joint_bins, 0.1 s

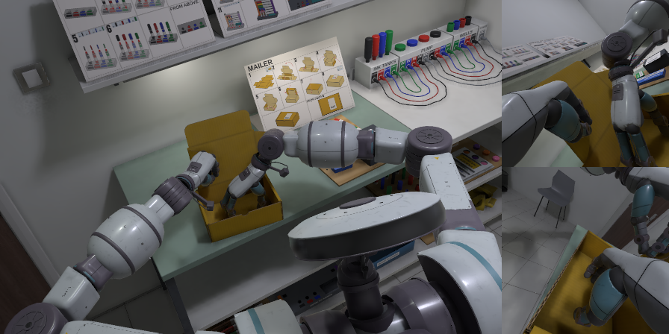R joints 123 28 -91 89 108 -56 -36, 761 79 822, 0 0 -100, -1 100 0, 70, tips 21 15 153, 29 107 154, 5 103 154. L joints 118 63 -82 116 44 -29 40, 819 161 960, 53 -25 -81, -64 51 -57, 0, tips 21 -49 153, 30 -64 154, 6 -62 154. Torso joints 280. Base. Camera -269 260 1879, 75 -16 -64, -29 -95 -11

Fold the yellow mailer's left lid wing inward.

128 128 128 128 128 128 128 156 128 128 128 128 128 128 128 128 128 128 128 128 128 128 128 128 0 128 128 128 128 128 128 128 128 128 128 128 128 128
